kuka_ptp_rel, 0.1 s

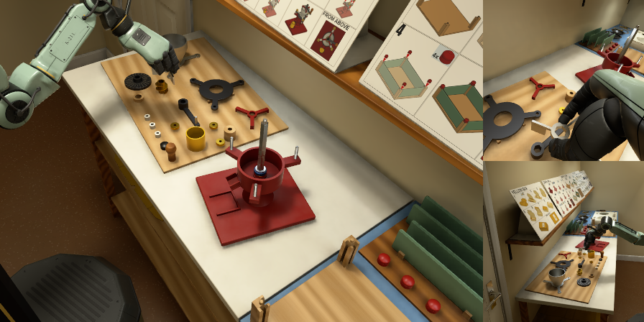R joints 1 5 115 -36 -95 86, 574 -128 181, 39 1 -92, -1 -100 -1, 12, tips 20 34 148, 21 77 150, 8 53 76, -13 51 68. Torso joints 785. Base. Camera -205 -892 885, 59 37 -71, 56 -83 3

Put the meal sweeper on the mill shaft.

PTP_REL {A1 3.06, A2 -0.02, A3 1.53, A4 1.15, A5 0.03, A6 -2.95}
GRIP(0.0)
